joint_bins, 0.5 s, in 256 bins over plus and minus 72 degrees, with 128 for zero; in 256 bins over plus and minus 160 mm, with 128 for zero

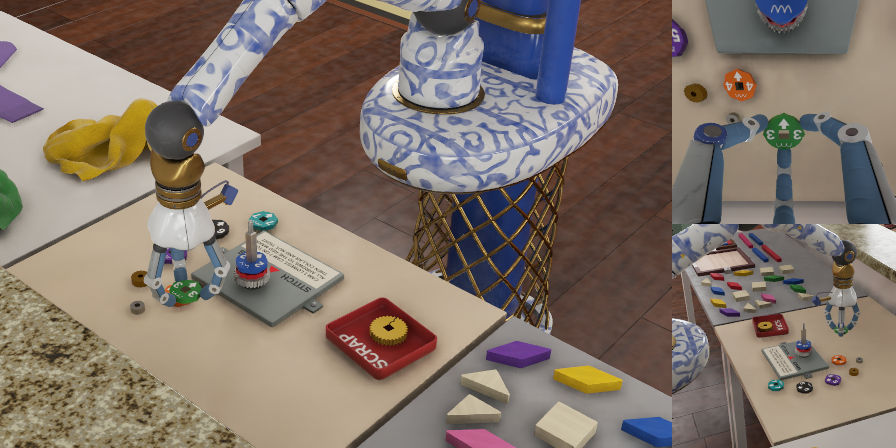R joints -4 57 -5 67 5 55 -62, 656 11 79, 2 0 -100, 49 87 1, 42, tips 0 -29 146, 25 14 146, -25 15 146. Torso joints 488. Base. Camera 1387 925 980, -62 -54 -56, -66 75 2

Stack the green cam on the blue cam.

124 95 124 171 129 118 125 48 128 128 128 128 128 128 128 128 128 128 128 128 128
